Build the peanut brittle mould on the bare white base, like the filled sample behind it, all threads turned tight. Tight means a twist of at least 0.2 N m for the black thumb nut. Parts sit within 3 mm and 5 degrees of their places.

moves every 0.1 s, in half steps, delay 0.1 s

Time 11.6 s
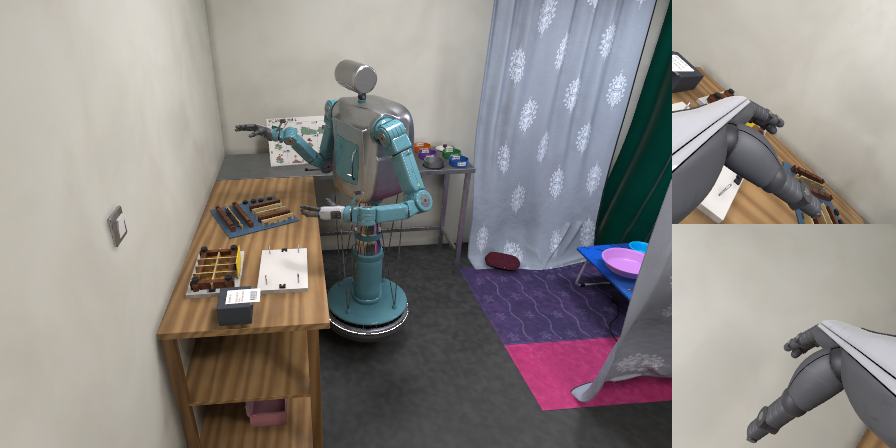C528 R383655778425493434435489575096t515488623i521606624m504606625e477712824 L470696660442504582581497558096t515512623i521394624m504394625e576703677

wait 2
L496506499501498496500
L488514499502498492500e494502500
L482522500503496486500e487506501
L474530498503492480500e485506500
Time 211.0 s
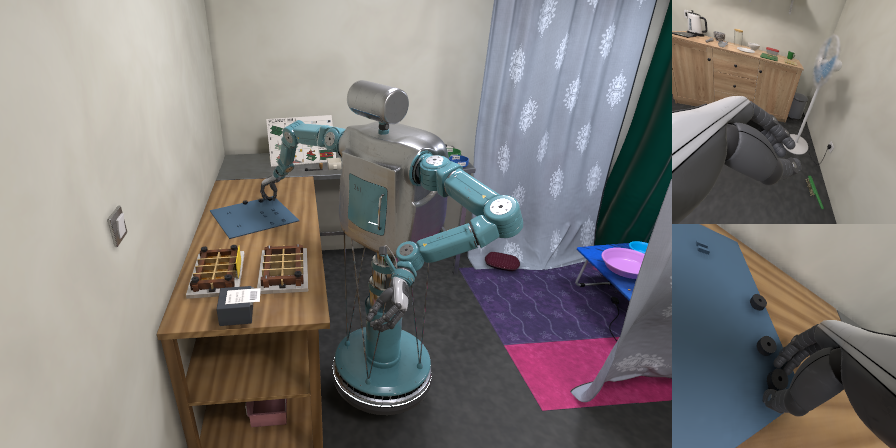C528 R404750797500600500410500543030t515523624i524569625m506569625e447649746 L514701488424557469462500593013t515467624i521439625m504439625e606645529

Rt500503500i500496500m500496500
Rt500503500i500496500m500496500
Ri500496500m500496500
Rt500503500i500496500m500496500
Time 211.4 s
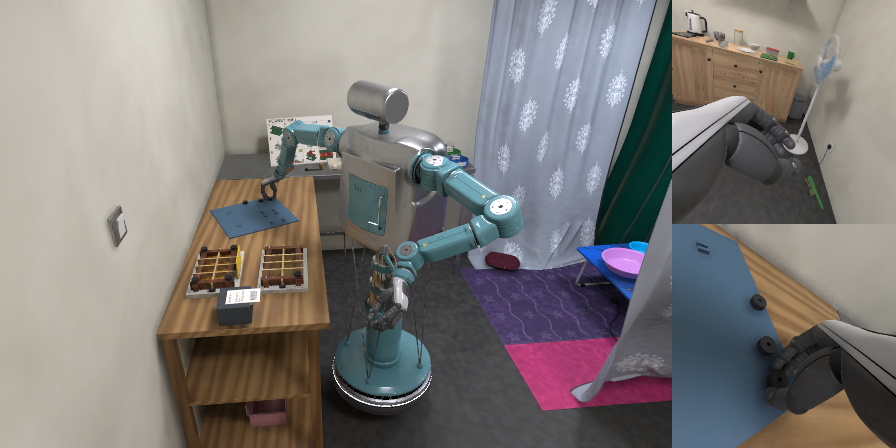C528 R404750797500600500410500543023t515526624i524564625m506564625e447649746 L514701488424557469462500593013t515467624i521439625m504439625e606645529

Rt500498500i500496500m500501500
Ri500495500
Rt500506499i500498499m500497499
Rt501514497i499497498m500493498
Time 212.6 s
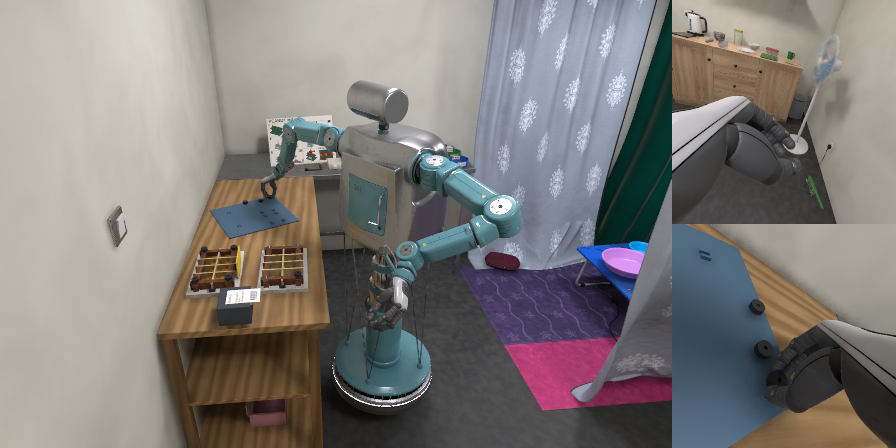C528 R404746796500600500408500540018t515528624i523561625m506561625e448643748 L514701488424557469462500593013t515467624i521439625m504439625e606645529

R496458425500442500500t502517495i499492497m500491496e508442502
R497476415498436500500t502519494i499491497
R496488410498432500500
R498492411498432500500m499491496
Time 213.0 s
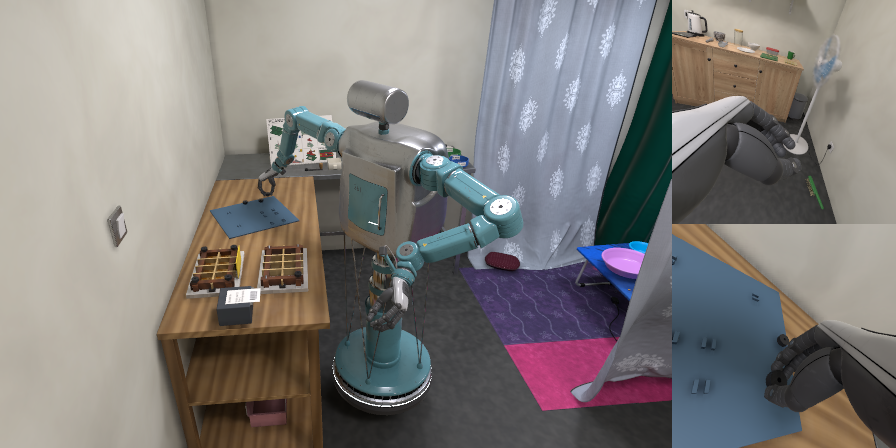C528 R403737782500600501400499504017t515528624i524560625m506561625e450632749 L514701488424557469462500593013t515467624i521439625m504439625e606645529

R497494413499432498500
R497494413499432498500
R497494413500432500500
R497494413500432500500
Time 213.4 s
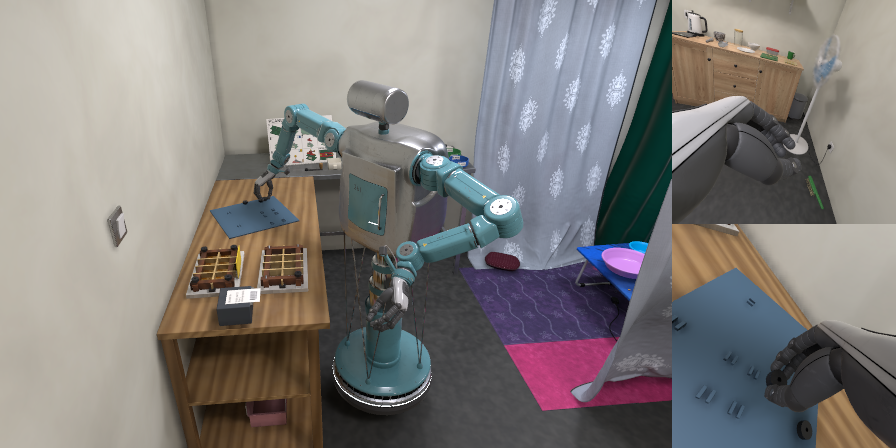C528 R402736766500600501407500463017t515529624i524560625m506561625e450629748 L514701488424557469462500593013t515467624i521439625m504439625e606645529

R497494413498432500500
R495494412498432500500
R497496413498434500500
R497494413500434498500
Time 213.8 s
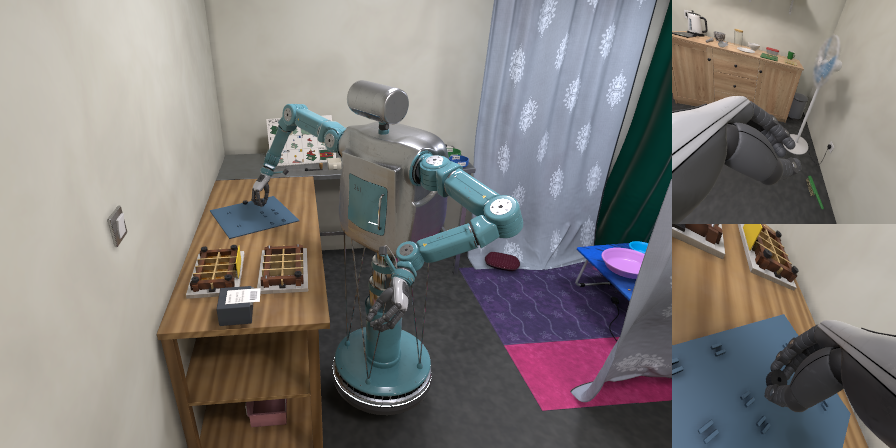C528 R401734745499600500441500420017t515529624i524560625m506561625e448628747 L514701488424557469462500593013t515467624i521439625m504439625e606645529

R497494413500434498500
R497494415500432500500
R497494415498432500500
R497494415498432500500
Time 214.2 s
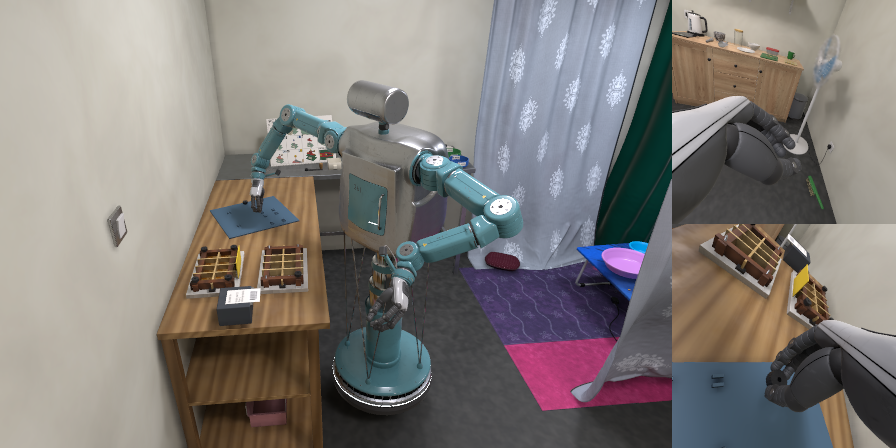C528 R401733727500600500484500401017t515529624i524560625m506561625e445630745 L514701488424557469462500593013t515467624i521439625m504439625e606645529

R497494413500432498500
R497494413500434500500
R495494414500434500500
R494494418500436500500
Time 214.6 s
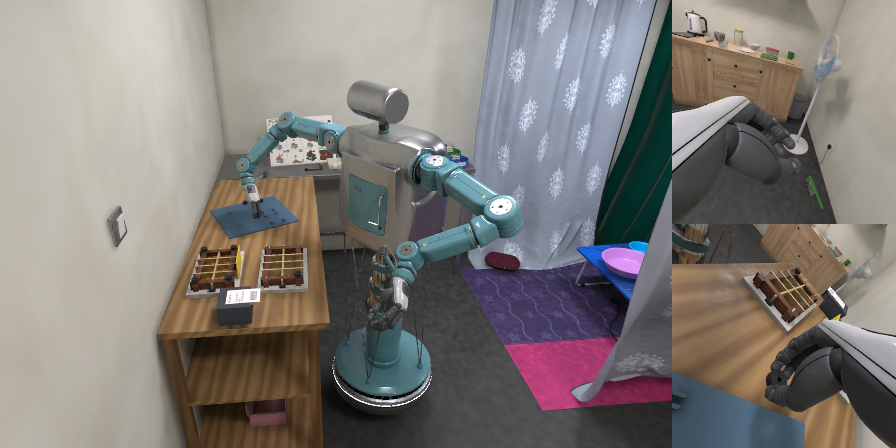C528 R400732709500600500532500405017t515529624i524560625m506561625e442640743 L514701488424557469462500593013t515467624i521439625m504439625e606645529

R493496428502442500500
R497496439501452502500
R499496456502466500500
R499498473500478500500
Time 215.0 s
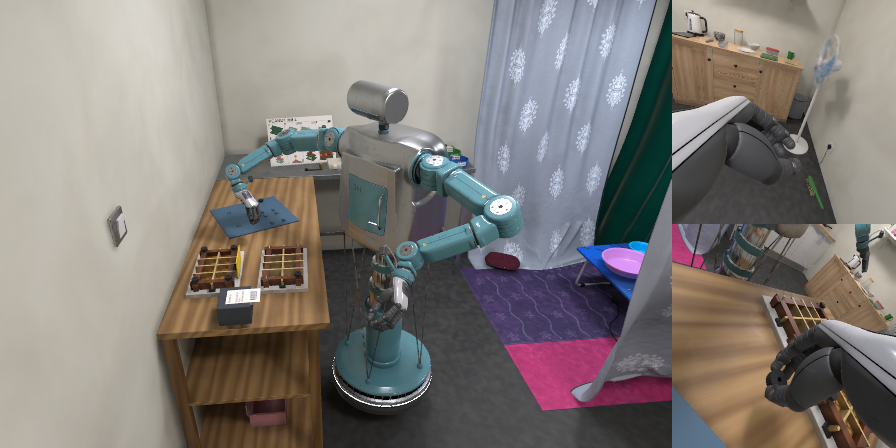C528 R399730694500600500567500426017t515529624i524560625m506561625e439657736 L514701488424557469462500593013t515467624i521439625m504439625e606645529

hold
Ri497491497m500490495
hold
hold
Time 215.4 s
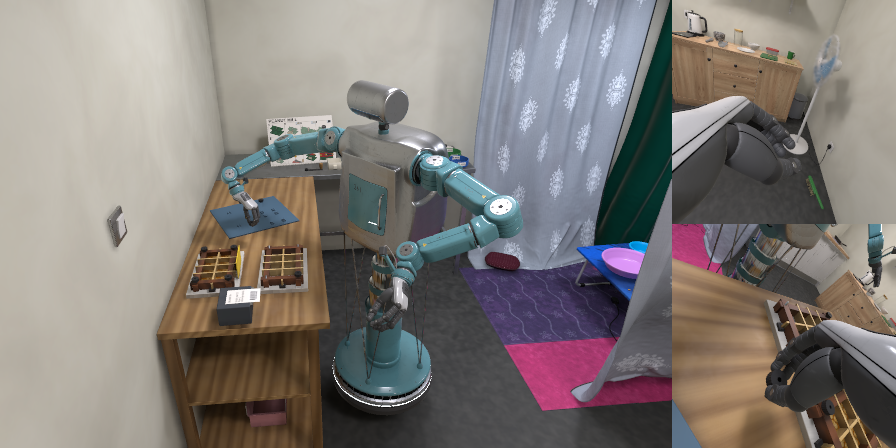C528 R399730690500600500574500433017t515529624i524560625m506561625e437660733 L514701488424557469462500593013t515467624i521439625m504439625e606645529

hold
B501506500
B502520501
B503535502
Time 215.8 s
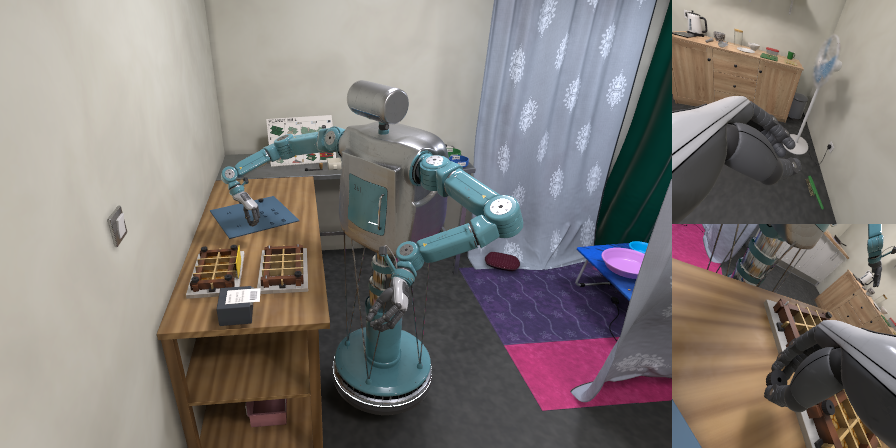C528 R399730690500600500574500433017t516528624i523560625m506561625e438660733 L515700488424557469462500593013t515467624i521439625m504439625e607645528

B504548502
B505555502
B505556502
R500500500 B505551502
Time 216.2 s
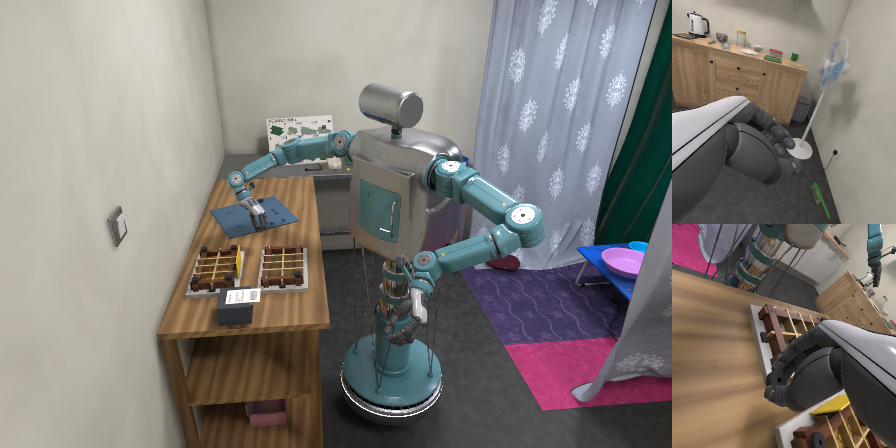C528 R410730673500600500575500433017t516528624i523560625m506561625e448660716 L527701472424557469462500592013t515467624i521439625m504439625e618645513

B504541502
Rt500519494 B503527501
B501512500
hold
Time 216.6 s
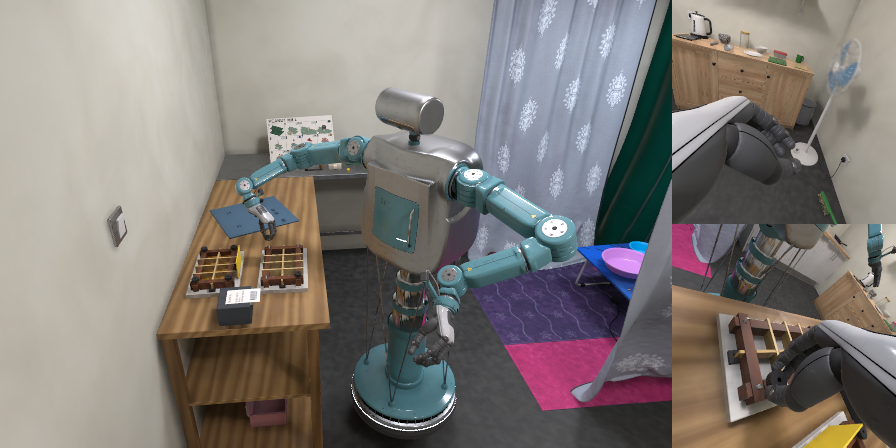C528 R421730657500600500575501434017t516528624i523560625m506561625e458660701 L539701456424557469461499592013t515467624i521439625m504439625e630645498

hold
hold
hold
hold
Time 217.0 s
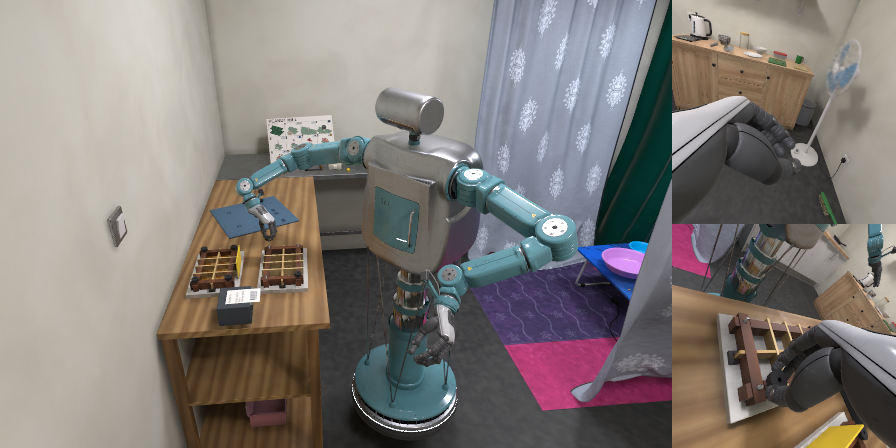C528 R421730657500600500575500434017t515528624i523560625m506561625e459660701 L538701456424557468461500592013t515467624i521439625m504439625e630645498

hold
hold
R500504500
R500508500
